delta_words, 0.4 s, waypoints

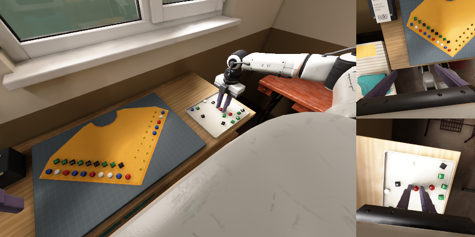R 228 503 509, 0 100 0, 60 0 -80, 28. L -346 282 -2, 0 100 0, 80 0 60, 128. Base. Camera 1322, 0 76 65, 100 0 0

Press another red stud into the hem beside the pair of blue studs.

R right 1 down 1 near 1 tipaway 0 close 28 L right 0 B500500500
